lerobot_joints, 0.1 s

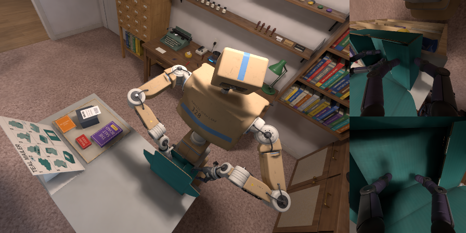R joints 84 14 -108 101 -45 -10 86, 345 -5 945, 5 43 -90, 7 90 44, 51, tips 0 -44 149, 0 23 147. L joints 49 48 -62 138 -74 -28 79, 281 145 978, 20 -47 -86, -7 87 -49, 31, tips 0 22 145, 0 -25 145. Torso joints 612. Base. Camera 677 129 1932, -53 -30 -79, -64 75 15
{"right_j1.pos": 84.3, "right_j2.pos": 14.3, "right_j3.pos": -108.2, "right_j4.pos": 101.1, "right_j5.pos": -45.4, "right_j6.pos": -9.9, "right_j7.pos": 86.2, "right_grip.pos": 41, "right_thumb_x.pos": 0.0, "right_thumb_y.pos": -44.4, "right_thumb_z.pos": 148.6, "right_index_x.pos": 0.0, "right_index_y.pos": 23.4, "right_index_z.pos": 146.5, "left_j1.pos": 48.8, "left_j2.pos": 47.9, "left_j3.pos": -62.4, "left_j4.pos": 137.9, "left_j5.pos": -73.9, "left_j6.pos": -28.4, "left_j7.pos": 79.2, "left_grip.pos": 24, "left_thumb_x.pos": 0.0, "left_thumb_y.pos": 22.5, "left_thumb_z.pos": 144.8, "left_index_x.pos": 0.0, "left_index_y.pos": -25.0, "left_index_z.pos": 145.1, "t1.pos": 611.8, "forward.pos": 0.0, "left.pos": 0.0, "turn_left.pos": 0.0}

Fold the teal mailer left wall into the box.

{"right_j1.pos": 86.6, "right_j2.pos": 14.9, "right_j3.pos": -107.5, "right_j4.pos": 104.0, "right_j5.pos": -47.5, "right_j6.pos": -9.8, "right_j7.pos": 88.3, "right_grip.pos": 34, "right_thumb_x.pos": 0.0, "right_thumb_y.pos": -30.4, "right_thumb_z.pos": 146.6, "right_index_x.pos": 0.0, "right_index_y.pos": 25.7, "right_index_z.pos": 146.5, "left_j1.pos": 59.0, "left_j2.pos": 41.6, "left_j3.pos": -71.5, "left_j4.pos": 137.7, "left_j5.pos": -80.4, "left_j6.pos": -29.1, "left_j7.pos": 91.2, "left_grip.pos": 25, "left_thumb_x.pos": 0.0, "left_thumb_y.pos": 23.5, "left_thumb_z.pos": 144.9, "left_index_x.pos": 0.0, "left_index_y.pos": -24.7, "left_index_z.pos": 145.4, "t1.pos": 611.8, "forward.pos": -0.1, "left.pos": 0.0, "turn_left.pos": 0.0}
